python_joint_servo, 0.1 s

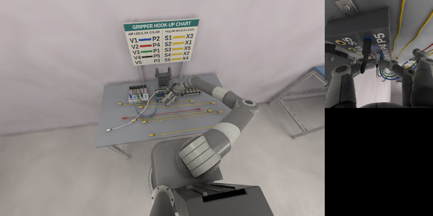R joints 66 99 73 93 141 -53 34, 652 14 919, 21 71 -67, -96 28 0, 5, tips 0 -18 159, 30 99 175, 0 10 161, -30 99 174. Torso joints 910. Base. Camera 7 146 1763, 51 -8 -86, -15 -99 0
arm.servo_j([1.151, 1.724, 1.268, 1.614, 2.454, -0.928, 0.596])
arm.gripper.move(0.005)
arm.move_thumb(0.000, -0.018, 0.159)
arm.move_index(0.030, 0.099, 0.175)
arm.move_middle(0.000, 0.010, 0.161)
arm.move_ring(-0.030, 0.099, 0.174)
torso.move(0.910)
base.move(0.000, 0.000, 0.000)

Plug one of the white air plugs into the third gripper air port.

arm.servo_j([1.108, 1.679, 1.254, 1.605, 2.459, -0.940, 0.647])
arm.gripper.move(0.015)
arm.move_thumb(0.000, -0.022, 0.157)
arm.move_index(0.030, 0.123, 0.158)
arm.move_middle(0.000, 0.020, 0.160)
arm.move_ring(-0.030, 0.120, 0.161)
